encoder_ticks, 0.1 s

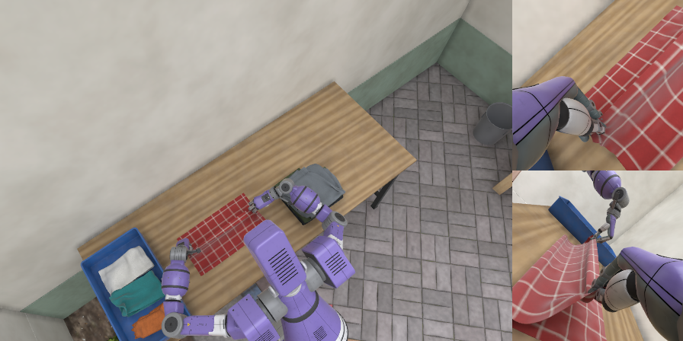R joints 51 39 -21 90 99 -67 -78, 516 -145 97, 26 39 -88, 5 91 42, 0, tips 13 58 117, 23 55 126, 5 60 128, -13 48 122. L joints 88 57 -70 98 69 -66 26, 528 237 99, -25 0 -97, -93 27 24, 0, tips 15 -48 124, 22 -54 127, 3 -46 125, -13 -47 122. Torso joints 426. Base. Camera -80 186 1983, 37 -22 -90, -60 -80 -5
2628,2495,1807,3077,3176,1283,1158,0,13,58,117,23,55,126,5,60,128,-13,48,122,3055,2694,1254,3164,2828,1296,2346,0,15,-48,124,22,-54,127,3,-46,125,-13,-47,122,426,0,0,2048

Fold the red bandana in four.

2667,2466,1789,3002,3171,1262,1115,0,19,77,105,20,32,114,5,43,119,-13,49,122,3058,2659,1241,3104,2825,1315,2326,0,21,-87,101,18,-24,112,6,-35,119,-13,-47,122,426,0,0,2048
